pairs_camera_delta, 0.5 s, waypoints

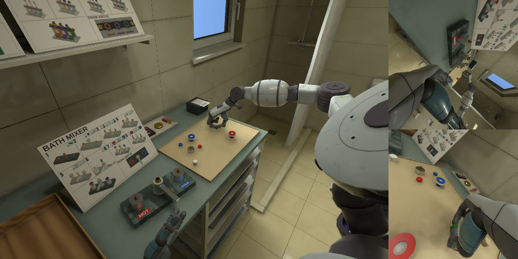R 140 -13 1243, 2 83 56, -100 -2 6, 2, tips 24 41 133, 27 72 135, 9 54 87. L -52 254 575, 50 -82 27, 3 -29 -96, 119, tips 21 14 152, 30 -130 154, 6 -130 154. Base. Camera 1504, -1 -83 -56

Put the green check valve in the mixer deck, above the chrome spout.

R: position x=+0 y=-9 z=-6 rotation rx=+0.0 ry=+0.0 rz=-0.1 grip=-2 thumb thumb_x=+0 thumb_y=+2 thumb_z=+0 index index_x=+0 index_y=-2 index_z=-1 middle middle_x=+0 middle_y=+0 middle_z=-1 | L: position x=+0 y=+0 z=+0 thumb thumb_x=+0 thumb_y=+0 thumb_z=+0 | base forward=+0 left=+0 turn_left=+0.0
